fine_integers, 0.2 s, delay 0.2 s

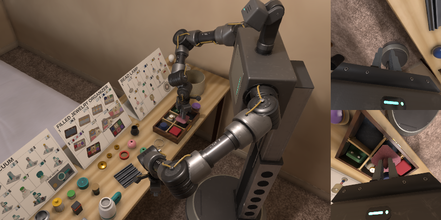R 342 -224 103, 0 0 -100, -43 90 0, 14. L 457 304 132, 0 0 -100, 8 -100 0, 20. Base. Camera 378 1030 1410, 4 -70 -71, -100 -6 1
34176,-22414,10279,-6887,30634,13,1380,45675,30361,13152,31371,1203,-26,1970,0,0,0

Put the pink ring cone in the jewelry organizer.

34008,-22054,8618,-6807,30637,31,882,45664,30291,13216,31377,1206,-3,1969,1,-5,5
